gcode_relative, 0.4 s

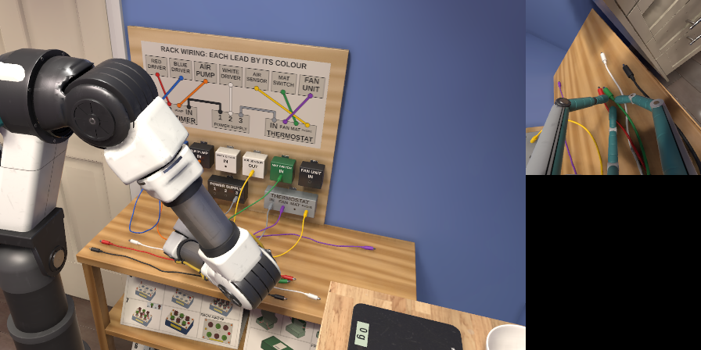R 391 -419 763, 17 -72 -67, -15 65 -74, 14, tips 0 -17 199, 10 4 198, -11 5 198. Base. Camera -521 -507 1629, 86 12 -50, 17 -99 4

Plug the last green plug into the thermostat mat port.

G91 G1 X0.0 Y0.0 Z0.0 A0.0 B0.0 C0.0 S51.9
M100 (index) 8.2 6.0 -1.0
M100 (middle) -5.0 3.9 0.0
